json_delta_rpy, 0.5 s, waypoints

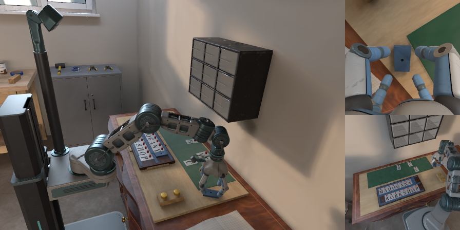R 576 -347 57, 0 0 -100, 98 22 0, 73, tips 0 -46 158, 47 0 158, 0 46 158, -47 0 158. Base. Camera 91 -989 775, 36 83 -43, 93 -37 4

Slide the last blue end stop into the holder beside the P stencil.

{"arm": {"position": {"x": -1.0, "y": -0.4, "z": -25.2}, "rotation": {"roll": 0.0, "pitch": 0.1, "yaw": -0.4}, "index": {"index_x": -0.4, "index_y": 0.0, "index_z": -0.1}, "middle": {"middle_x": 0.0, "middle_y": 0.1, "middle_z": -0.1}, "ring": {"ring_x": 0.4, "ring_y": 0.0, "ring_z": -0.1}}}
